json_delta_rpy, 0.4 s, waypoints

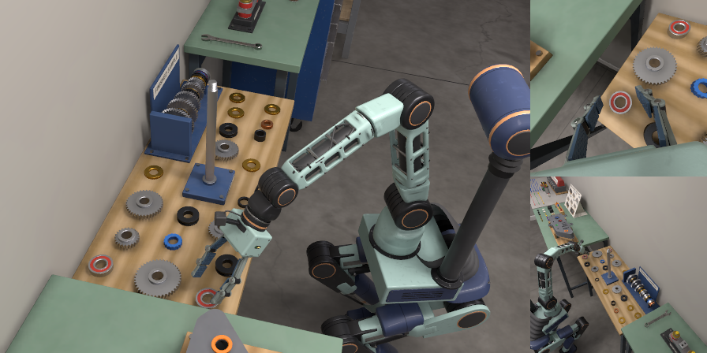R 577 233 67, 51 27 -82, 47 -88 1, 74. Base. Camera 639 1014 1136, -15 -72 -68, -99 12 9

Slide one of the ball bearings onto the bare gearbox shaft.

{"arm": {"position": {"x": -0.4, "y": 2.5, "z": -40.9}, "rotation": {"roll": 0.0, "pitch": 0.0, "yaw": 0.5}}, "base": {"forward": 0.1, "left": -0.1, "turn_left": 0.0}}
